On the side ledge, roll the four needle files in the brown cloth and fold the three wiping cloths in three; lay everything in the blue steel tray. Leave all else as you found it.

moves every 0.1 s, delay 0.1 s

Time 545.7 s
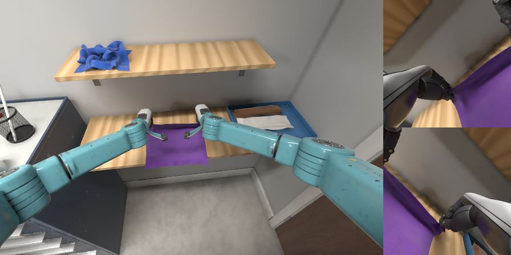C547 R507636382495592539488460591000t515542625i522548625m508549627e569582298 L454636376495592539512539409000t515455625i522446627m503452625e414582280

R502507483 L502507486
R502509484 L502508487
R502510485 L502510487
R501510486499500500500 L502510488499500500500
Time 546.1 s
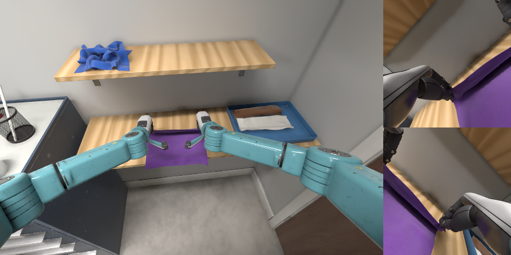C547 R508639375495591540489459591000t515542625i522548625m508549627e572585295 L454639370495591540512541409000t515455625i522446626m503452625e411584277

R501510487 L501510489
R502510489498500500500e504501498 L501509491498500500500
R502510490497500500500 L501510491497500499500
R501510491497500500500 L501510492497500499500
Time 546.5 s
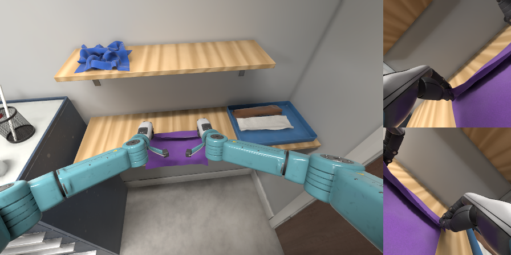C547 R508643370495592539488461591000t515542625i522548625m508549627e574588293 L455643365495592539512539409000t515455625i522446626m503452625e410587274

R500511491497500499500 L501511492497500500500
R501509493497500499500 L501509494497500500500
R501506496 L500507496
R500503498499500500500 L500504498499500500500
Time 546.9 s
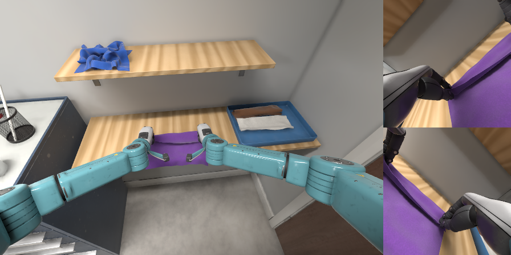C547 R509647366496594535488465593000t515542625i522548625m508549627e575588292 L455647362495594535512535407000t515455625i522446627m503452625e411588273

L500502499499500500500
R500500500
hold
hold
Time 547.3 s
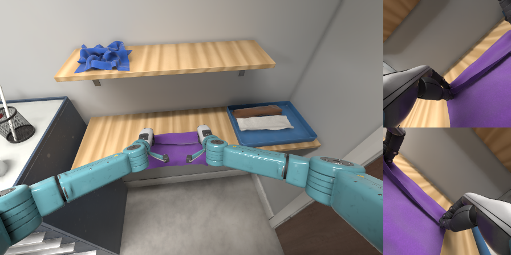C547 R509648366496594534488466593000t515542625i522548625m508549627e575589292 L455648361496594534512534407000t515455625i522446627m503452625e411588273

hold
R500500499 L500499499
R500500498 L500499497
R500500497 L500500496
R500500497 L501501496
hold
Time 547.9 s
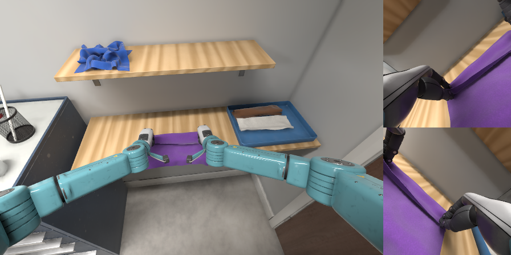C547 R509648365496594534488466593000t515542625i522548625m508549627e575589291 L455648361496594534512534407000t515455625i522446627m503452625e410588272

R501501499 L500500499
hold
R500500500
hold
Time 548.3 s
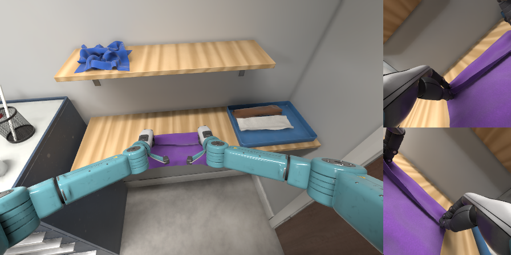C547 R509648364496594534488466593000t515542625i522548625m508549627e575589291 L456648360496594534512534407000t515455625i522446627m503452625e410589272

hold
Rt503519492i498492496m497495496 Lt502481492i498513494m501502497
R500499500499500500500t501495499i500510501m496511499 L500499500t500506499i499492500m501487500
Rt501478500i501527501m497527499 L500498500499500500500t500525500i499478500m500476501
R500498500499500500500t501471500i500530500m498529499 L500498500t501528500i500475499m501471501
R500498500t501473500i499523499 L500498500t500529500i500479499m501479500
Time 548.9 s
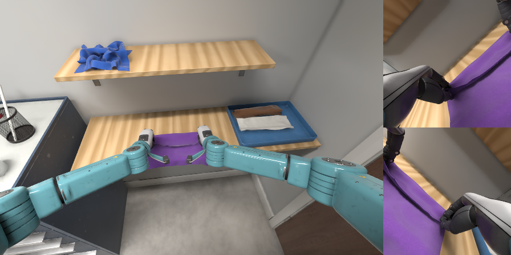C547 R509648364496594533488466593005t515538624i522557626m505559626e575589291 L456648360496594533512533407004t515459624i521439626m504441625e410588272

R500497500499500500500t500485499i499512499m500510499 L500497499499500500500t500516499i500491499
R500498499t500490499i499504500m500503500 L500497499t499509499m500496499
R500497499 L500497500
R500496499t500499500 L500497499t500501500
